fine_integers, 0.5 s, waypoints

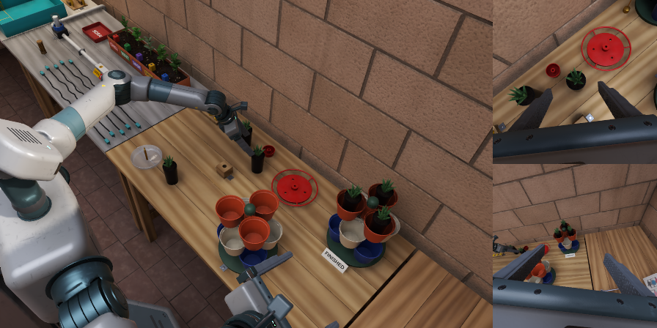R 409 -472 659, 80 18 -57, 1 -96 -29, 128. L 787 263 169, 44 -19 -87, -40 -92 0, 99. Base. Camera 152 -647 1340, 37 53 -76, 84 -55 2
40896,-47229,65905,-25606,1711,-12938,12800,78650,26348,16854,28846,-5940,7461,9878,0,0,0

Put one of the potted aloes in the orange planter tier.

40904,-47265,65892,-25606,1705,-12953,12800,82547,24266,8883,28889,-6004,7496,8569,5,4,1
